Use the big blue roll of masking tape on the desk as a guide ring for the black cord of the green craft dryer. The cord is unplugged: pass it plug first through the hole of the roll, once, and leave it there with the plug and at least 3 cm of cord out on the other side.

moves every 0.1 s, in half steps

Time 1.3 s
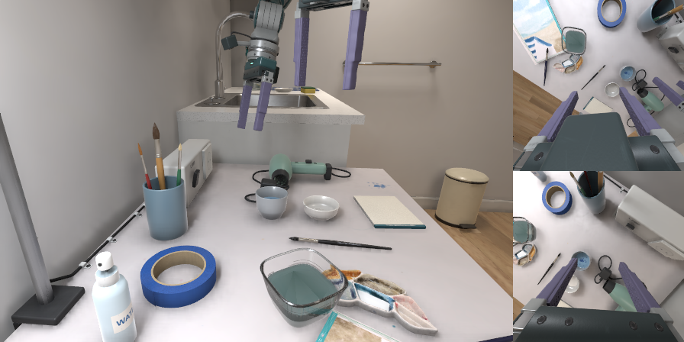C520 R495534409483596477457514589080e512455474 L524508364500600500434500575080e560452322

R500500500500500500468
R506504507501506507500
R514510517503518517500
R528518530505530528500
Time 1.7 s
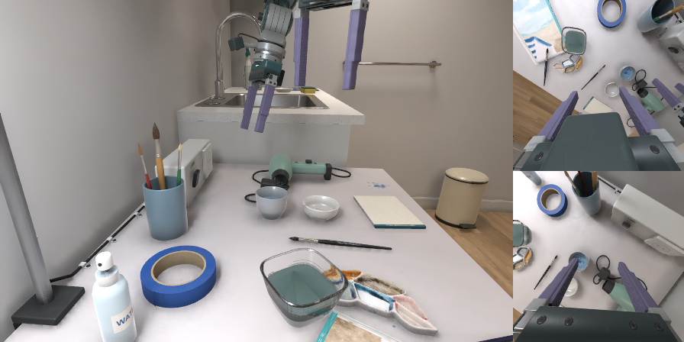C520 R497535411474594480463510592072e515457475 L524508364500600500434500575080e560452322

R535522540506540540500
R535520540504542544500
R527512532503534537500
R515506520502520525500
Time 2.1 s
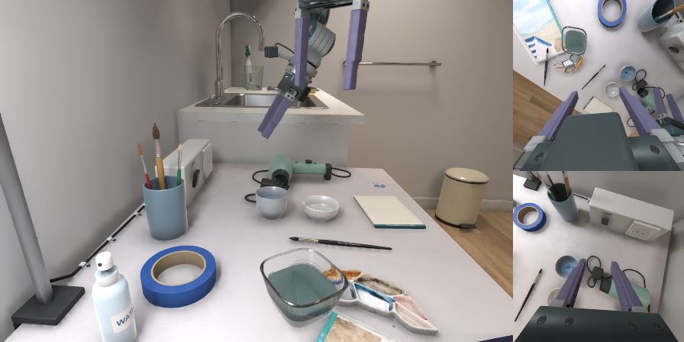C520 R503538418448585492486501599048e538466475 L525508364500600500434500575080e560452322

R506502511
R501502503500502504500
hold
R500500500
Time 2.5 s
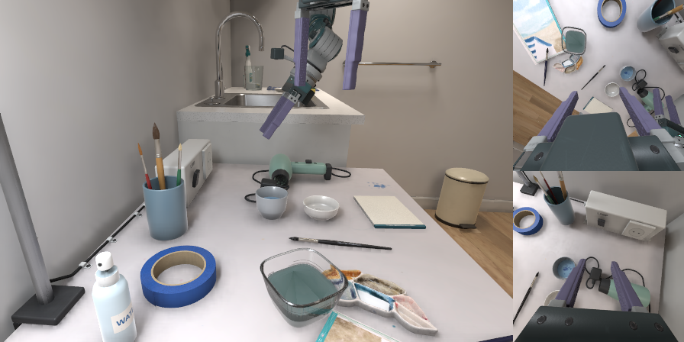C520 R504539419445583493488500599048e542467474 L525508364500600500434500575080e560452322

hold
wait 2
R500508500e507510499 L500508500e500508500
R500522500e507524499 L500522500e500522500
R500540500e503540499 L500538500e500538500
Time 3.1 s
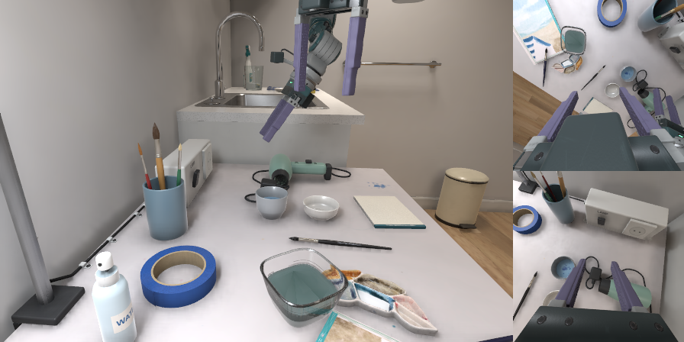C520 R504542419445583493488500599048e542469474 L525511364500600500434500575080e560454322

R500552500e499548497 L500550500e502548501
R500556500e500550496 L500558500e502552501
R501554498e502550496 L500556500e502550501
R500548500e501548498 L500550500e500548500
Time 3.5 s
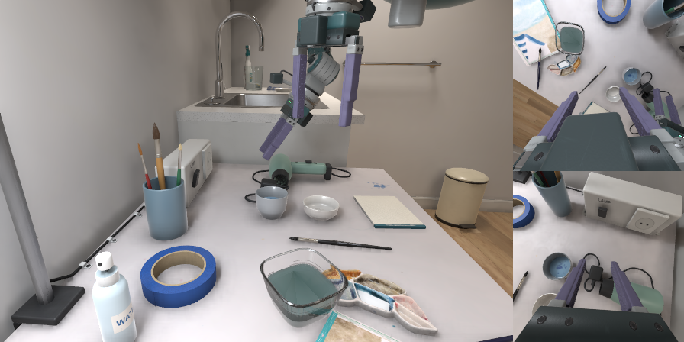C520 R504553419445583493488500599048e542479473 L525522364500600500434500575080e561464322

R500546500e500546500 L500544500e500546500
R500544500e500544500 L500542500e500544500
R500542500e500544500 L500540500e500542500
R500530500e498540504 L500532500e498538499
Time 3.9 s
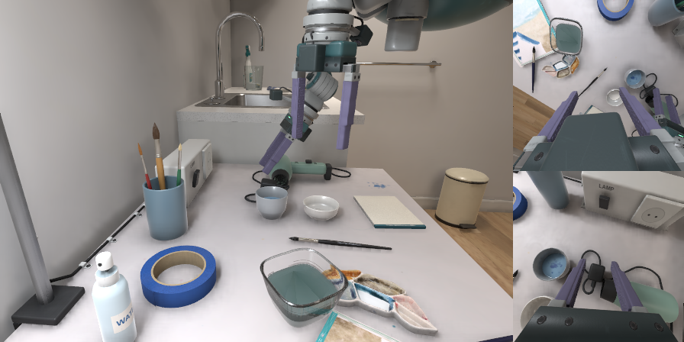C520 R504561419445583493488500599048e543487473 L525530364500600500434500575080e561473322

R500516500e498526504 Le498524499
Re499510502 L500504500
hold
L500502500
hold
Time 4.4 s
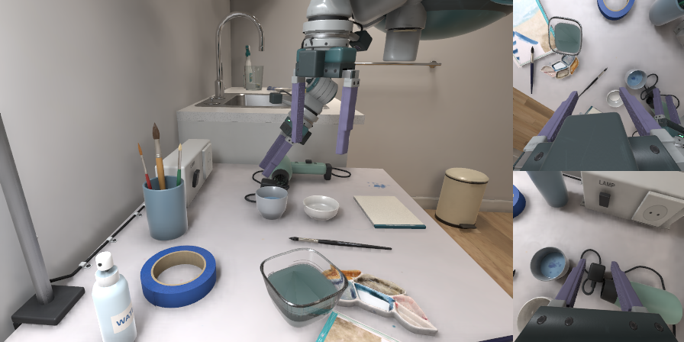C520 R504562419445583493488500599048e542491474 L525531364500600500434500575080e560476322

hold
R500514500
R500530500
R501542498500498500500
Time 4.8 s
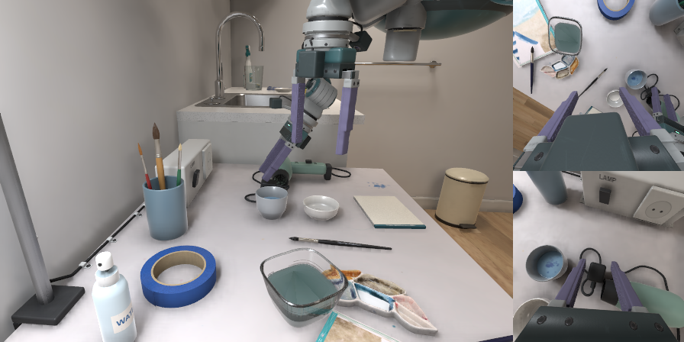C520 R504566419445583493488500599048e543492473 L525532364500600500434500575080e560476322

R501546498
R500538500
R502526501500500500460
R502512501500500500460
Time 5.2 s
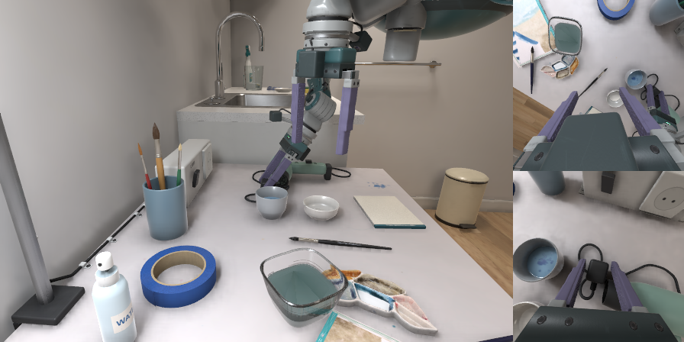C520 R504573419444583493487500599048e543494471 L525532364500600500434500575080e560476322

R500504500500500500460
hold
R500500500500500500460
hold
hold
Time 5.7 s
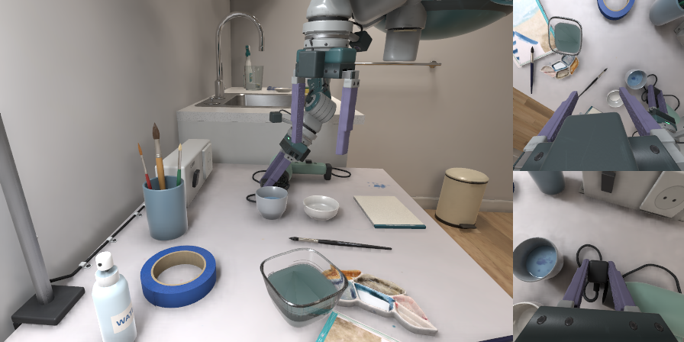C520 R504573419444583493487500599035e543494470 L525532364500600500434500575080e560476322

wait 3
R498498499
R490492498
R476484496
R451482491500504500500
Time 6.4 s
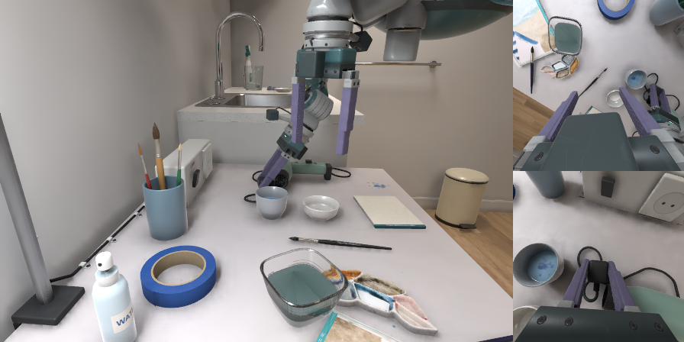C520 R501571419445583493487500599035e542494471 L525532364500600500434500575080e560476322

R428484485500508500500
R412492482500512500500
R409498483500512500500
R423506485500510500500
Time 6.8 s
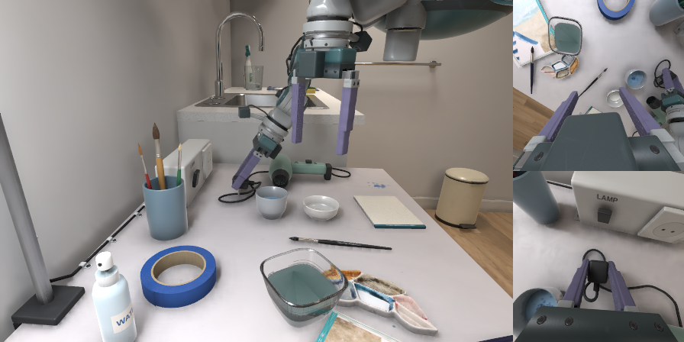C520 R484570415444583497495500600035e533498466 L525532364500600500434500575080e560476322

R442512487499506502500
R465516491
R482514496500502500513
R494508499
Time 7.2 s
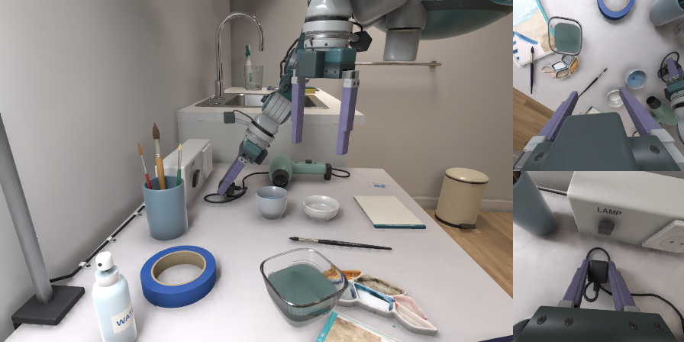C520 R477573414444583499497500600035e529500462 L525532364500600500434500575080e560476322

hold
hold
hold
hold
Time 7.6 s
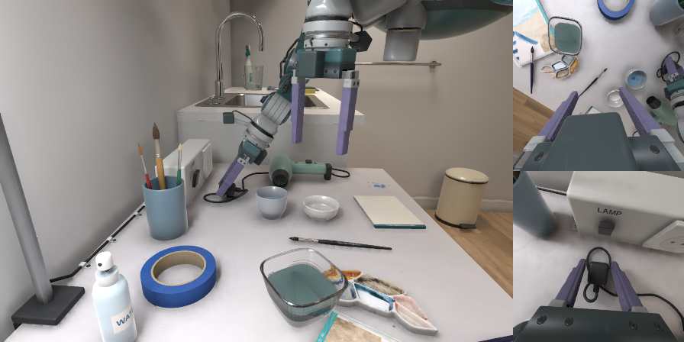C520 R477573414444583499497500600048e529500462 L525532364500600500434500575080e560476322

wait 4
R500498500
R504484500
R508468497500498500500
R512452483499492502500
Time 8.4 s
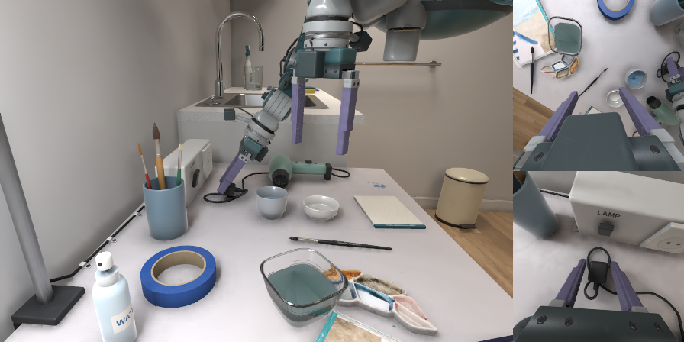C520 R478570413444583498497500600048e529499463 L525532364500600500434500575080e560476322

R510446463498482505486
R511454428498466510500
R507470398497454512500
R503482376496446514500
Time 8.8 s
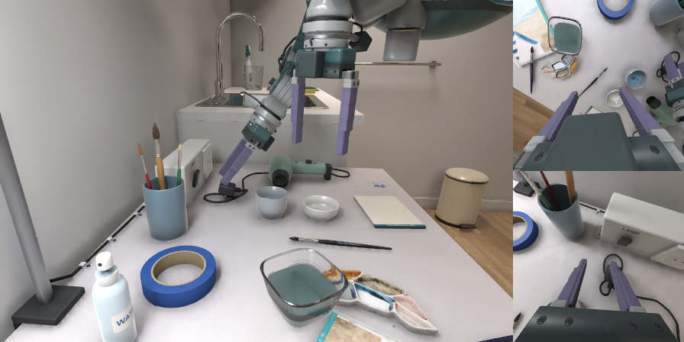C520 R480561401441580485476500597040e526499462 L525532364500600500434500575080e560476322

R498488374494446513500
R485498377495452511500
R469508383497462507500e467520432
R455516390498474504500e466520419
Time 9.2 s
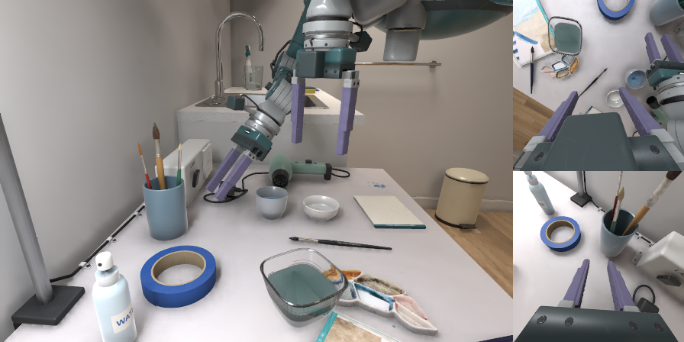C520 R477560376443574465447499585034e520503451 L525532364500600500434500575080e560476322

R448522396498480499500e463514411
R445524403498484499500
R447524413498486499500
R460518434500490500500
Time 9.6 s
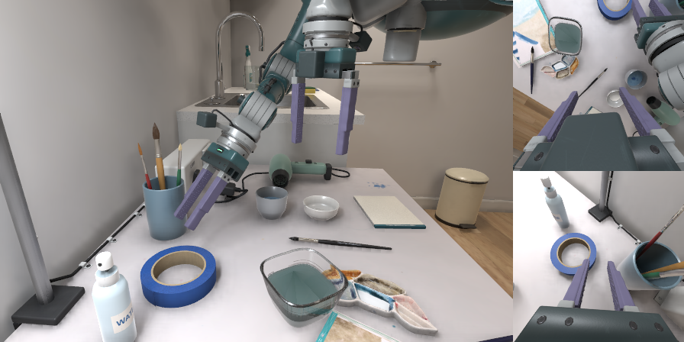C520 R467565357447574458437499578034e513505433 L525532364500600500434500575080e560476322

R473512457501494498500
R488506479
R494504493
R499502497498500499500
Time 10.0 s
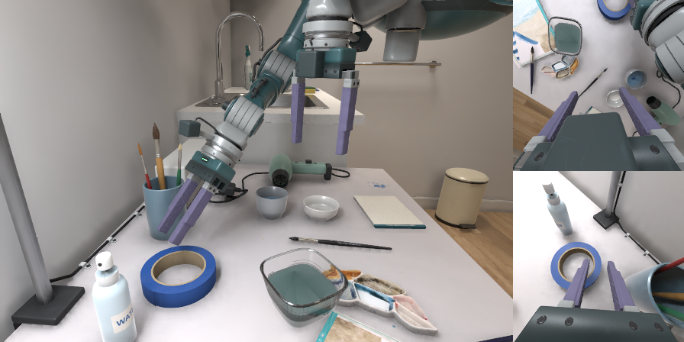C520 R463566351449574457435499576034e511504426 L525532364500600500434500575080e560476322

hold
R500500500
hold
hold
R498514499
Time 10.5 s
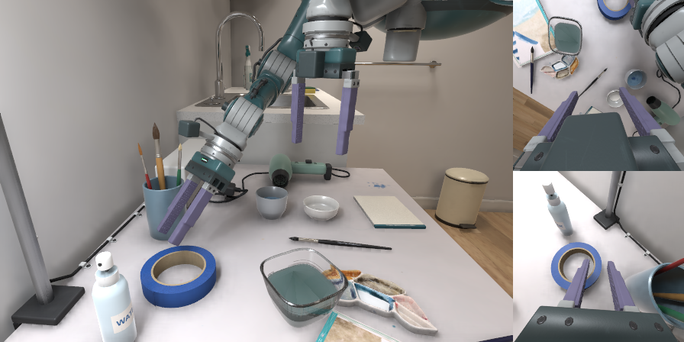C520 R463566351449574456435500576034e511504427 L525532364500600500434500575080e560476322

R495528496
R493540492
R491544491
R493538492
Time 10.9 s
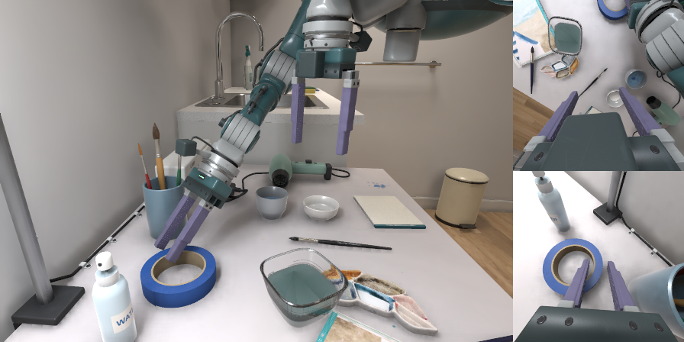C520 R462574349449574456435500576034e512504421 L525532364500600500434500575080e560476322

R495524496500500500466
R499510497
R500504500
hold
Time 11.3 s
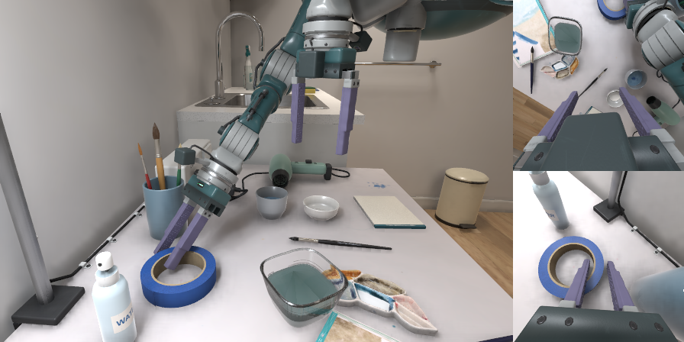C520 R461577349449574456435500576028e513504418 L525532364500600500434500575080e560476322

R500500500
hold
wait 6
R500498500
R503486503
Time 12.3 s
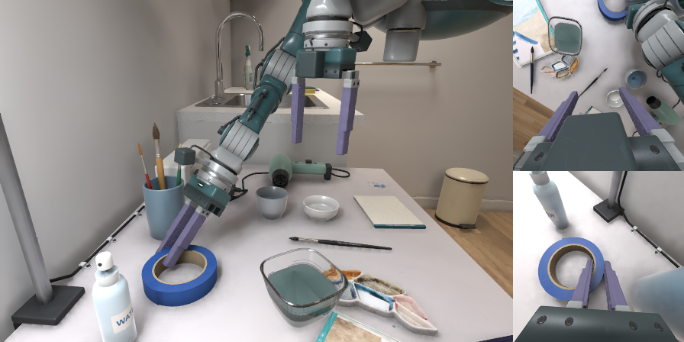C520 R461577349449574456435500576020e513504418 L525532364500600500434500575080e560476322

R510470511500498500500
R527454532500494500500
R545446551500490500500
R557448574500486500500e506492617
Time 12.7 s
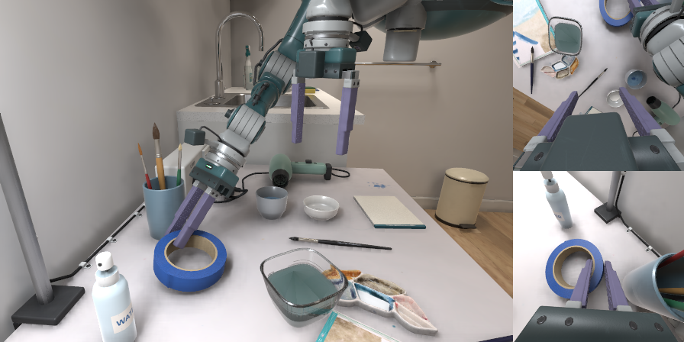C520 R466569354451574455432500574023e512504431 L525532364500600500434500575080e561476322

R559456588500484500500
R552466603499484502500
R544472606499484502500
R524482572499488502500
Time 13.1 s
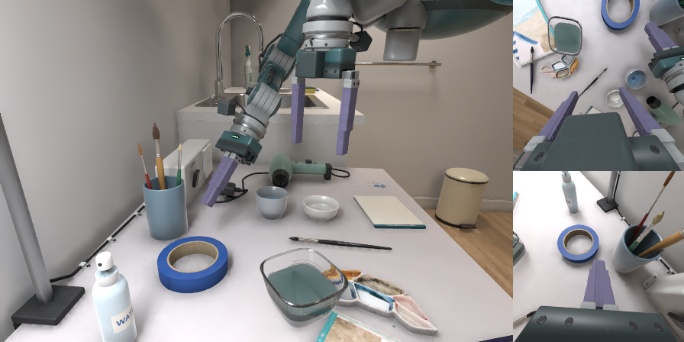C520 R477561374455574450425499566000e513497455 L525532364500600500434500575080e561476322

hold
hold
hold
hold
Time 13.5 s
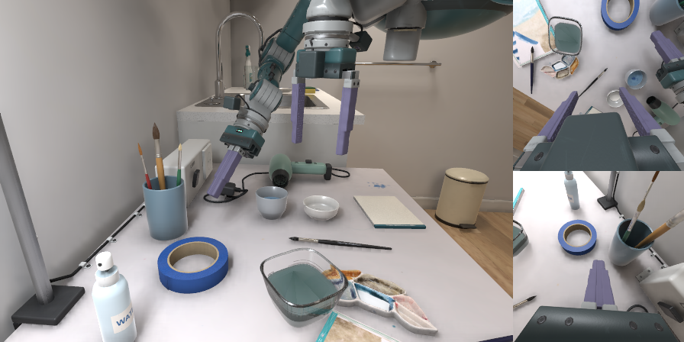C520 R478560377456574448423499564000e512495459 L525532364500600500434500575080e561476322

R493504486500502500534
R485508471500506500500
R473514448500512500500
R466520434501516498500
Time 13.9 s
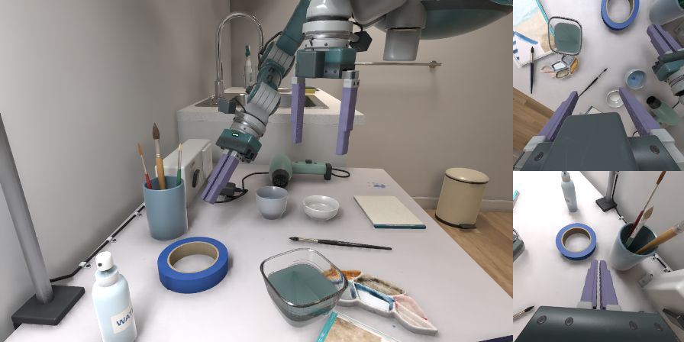C520 R475562372454574450426499567008e512498453 L525532364500600500434500575080e560476322

R465522427499516497500
R465520432498516499500
R475514449500512500500
R484508467500508500500
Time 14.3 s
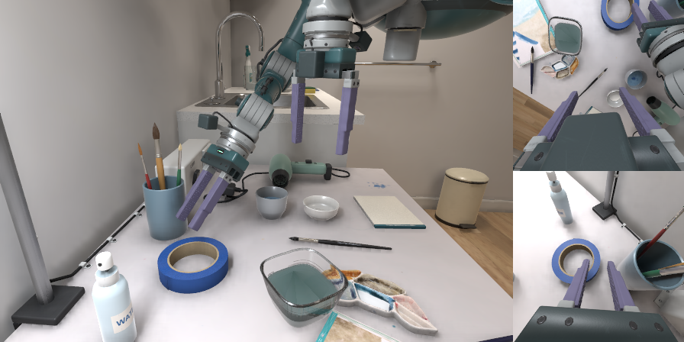C520 R469566359450574455433500574034e513504437 L525532364500600500434500575080e560476322

R491504485
hold
hold
R500500500
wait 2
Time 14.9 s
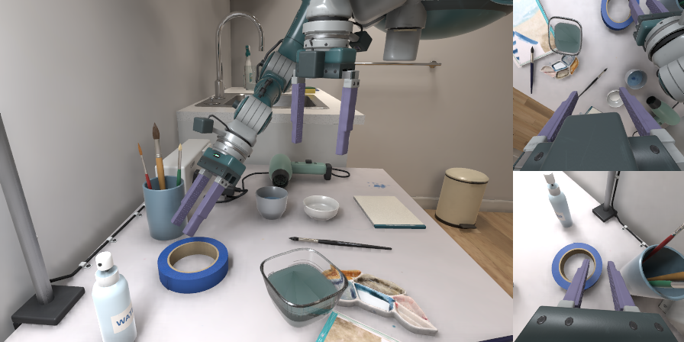C520 R467566357449574456434500575034e513504434 L525532364500600500434500575080e561476322

R499512497
R495528496
R492542494
R492546494
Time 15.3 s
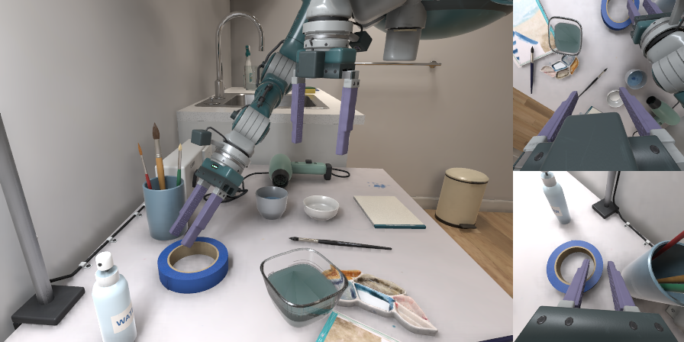C520 R466572356449574456434500575034e513505431 L525532364500600500434500575080e561476322

R494538495
R497524497
R499510497
R500504500
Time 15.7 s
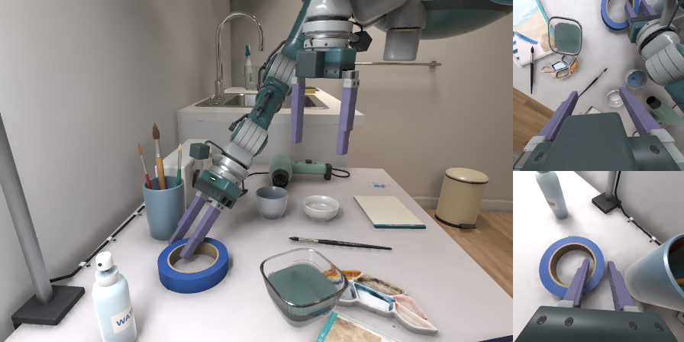C520 R466576355449574456434500575034e514505427 L525532364500600500434500575080e560476322

hold
R500500500501500498466
hold
hold
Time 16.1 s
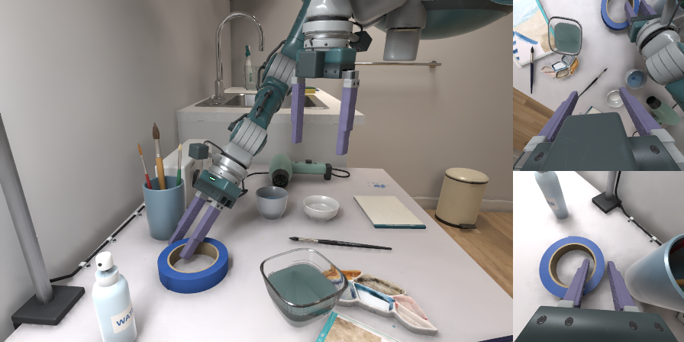C520 R466577355450575456434500575032e514505427 L525532364500600500434500575080e561476322

hold
hold
hold
hold
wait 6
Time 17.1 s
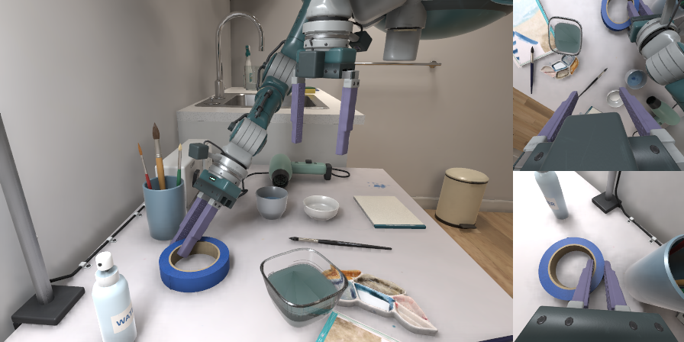C520 R466576355450575456434500575019e514505427 L525532364500600500434500575080e561476322

R501492503
R504482506
R509468515
R514462526499496502500
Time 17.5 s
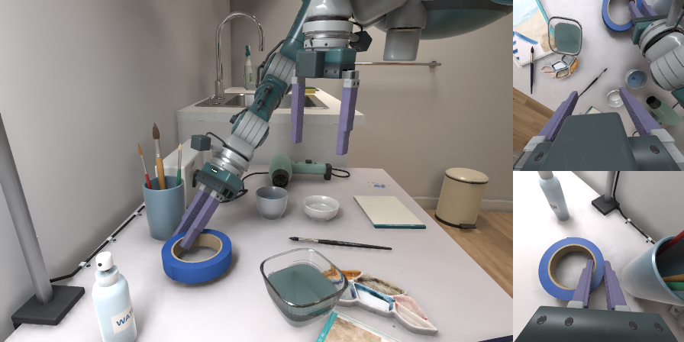C520 R467572357450575456434500575019e513505430 L525532364500600500434500575080e561476322

R526458545499490502500e501490575
R536458560500486500500
R543458570500484500500
R543462574500482500500
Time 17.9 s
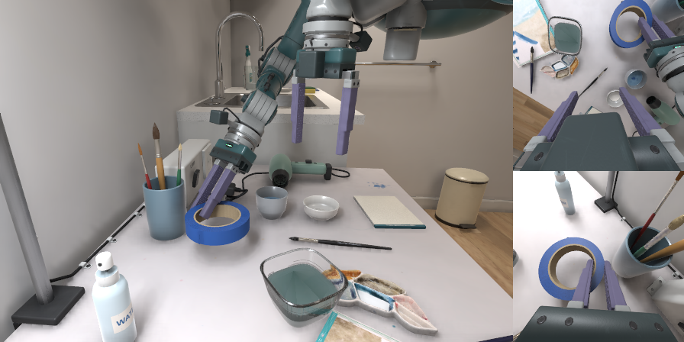C520 R474564369454574451427500568019e513501447 L525532364500600500434500575080e561476322

R537466583501482503500
R526470588501482507500
R514476594501484512500
R503480600502484514500
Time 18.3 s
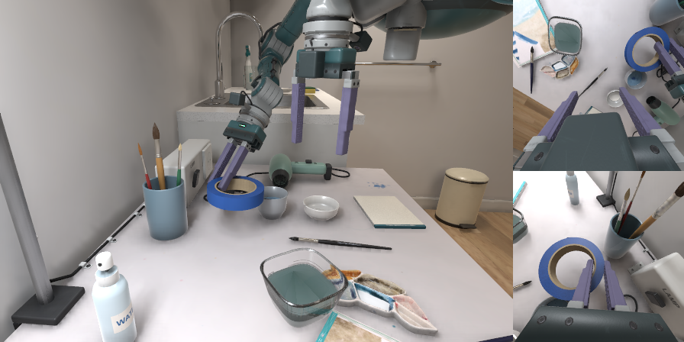C520 R479558388456572447419495559019e512489465 L525532364500600500434500575080e561476322

R495486603503484517500e518432567
R490488601502482521500e535444559
R488494595501482522500e558466550
R488498589503484523500
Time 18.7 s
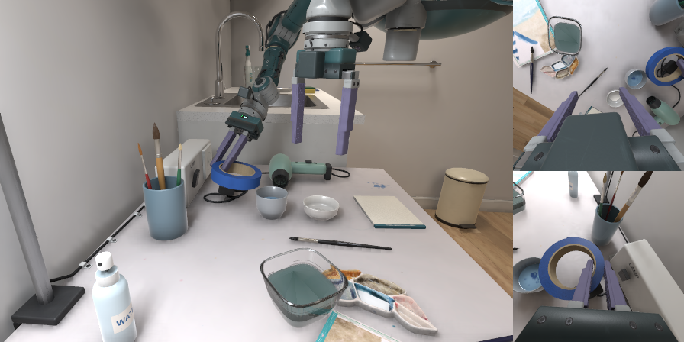C520 R477556407454567441414483548019e518478478 L525532364500600500434500575080e561476322

R488500571503488519500
R491502549503494512500
R494500524501498507500
R498500510
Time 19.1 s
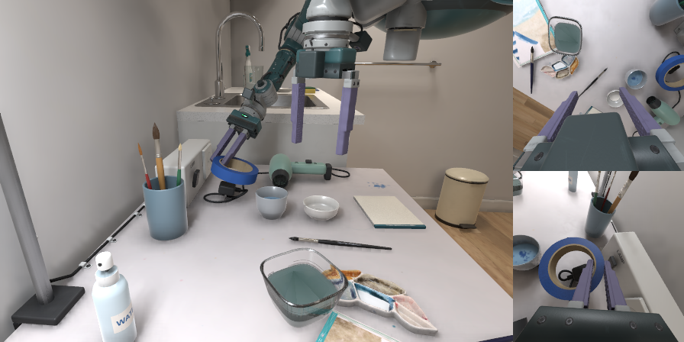C520 R476556415451564440414475544019e530479481 L525532364500600500434500575080e561476322

hold
hold
hold
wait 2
R507504499500498511500
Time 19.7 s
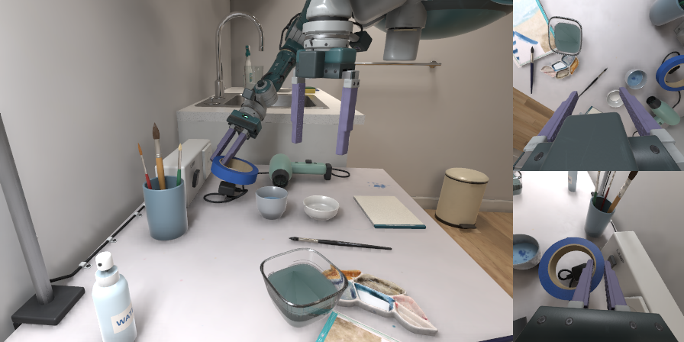C520 R476556416451564440414475544019e531479481 L525532364500600500434500575080e561476322

R514510498500498520500
R522520499500498529500
R521526498501498531500e626578421
R516530498501498522500e589564419
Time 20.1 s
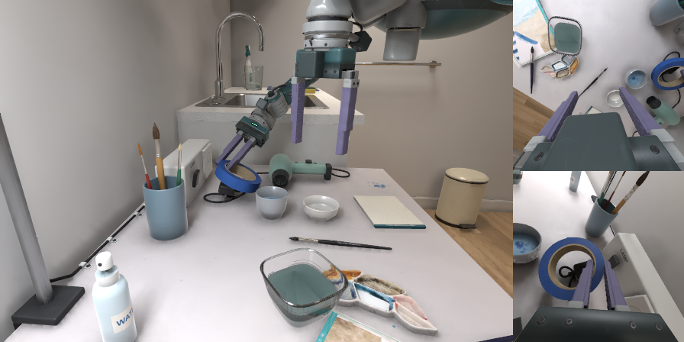C520 R479560416442554440419460543019e552492472 L525532364500600500434500575080e560476322

R505528498501500513500
R498522499
R496514498499500502510
R496506500500500500508
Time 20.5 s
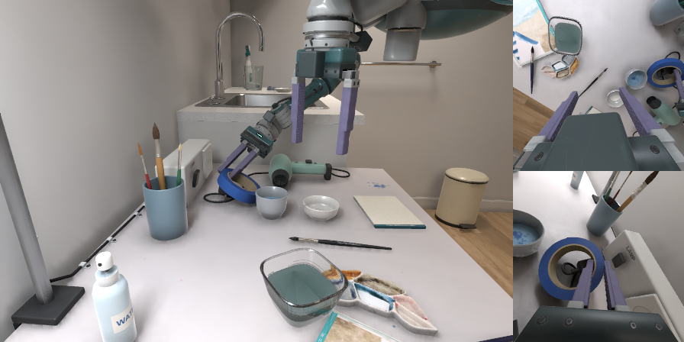C520 R479564415439551440421455543019e557498463 L525532364500600500434500575080e560476322

hold
hold
hold
hold
hold
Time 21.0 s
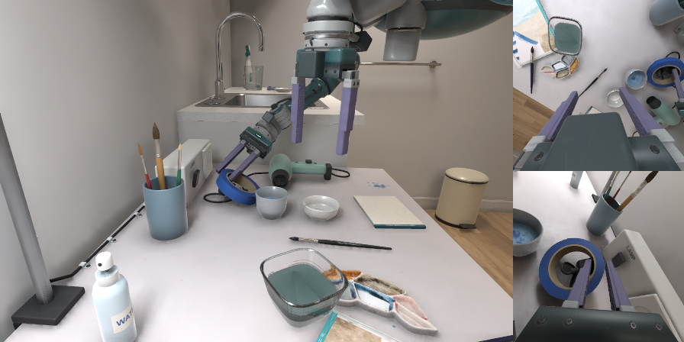C520 R479564415439551440421455543027e557498463 L525532364500600500434500575080e561476322

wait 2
R505494502
R513484506
R524470511498502499500
R531460514497508497491
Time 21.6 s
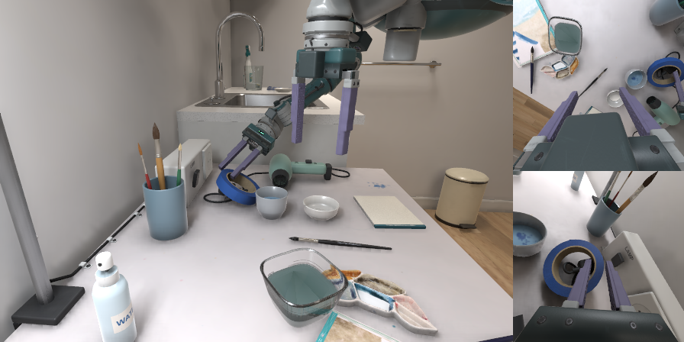C520 R481561416438551440421456543027e559495465 L525532364500600500434500575080e561476322

R531466510495522491500
R527480503491534485500
R520492496487546481500
R514500493486552478500
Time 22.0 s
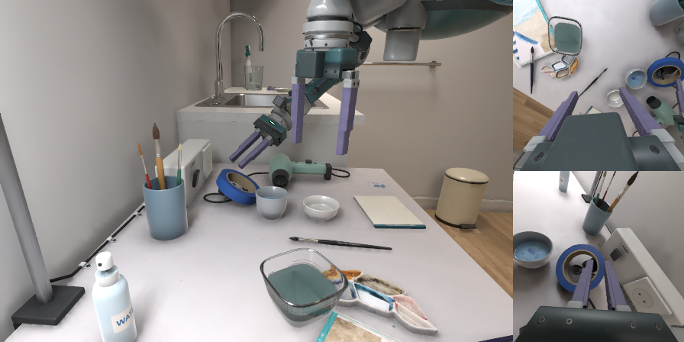C520 R487556417432554451429466561018e565489469 L525532364500600500434500575080e561476322

R515506491486556478500e501502498
R516510494487556476500e512514479
R519510493487556476500
R518508495487554476500
